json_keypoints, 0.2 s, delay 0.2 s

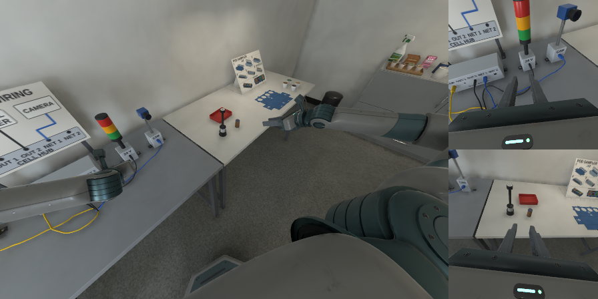R 582 -513 217, 80 17 -57, 21 -98 0, 34. L 667 197 164, 81 13 -57, 16 -99 0, 32. Base. Head -26 47. Camera 126 -37 680, 61 -30 -73, -44 -90 0
{"right": {"points": [485.9, -533.9, 285.3, 576.4, -486.7, 216.6, 587.8, -539.7, 216.6]}, "left": {"points": [569.5, 180.9, 232.3, 670.9, 171.1, 163.9, 662.5, 222.2, 163.7]}, "base": [0.0, 0.0, 0.000], "head": [-0.460, 0.820]}

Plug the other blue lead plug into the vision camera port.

{"right": {"points": [485.9, -533.7, 285.5, 576.3, -486.6, 216.7, 587.7, -539.7, 216.7]}, "left": {"points": [504.8, 247.5, 250.0, 605.6, 232.6, 181.5, 599.8, 284.1, 181.4]}, "base": [0.2, 0.0, 0.000]}
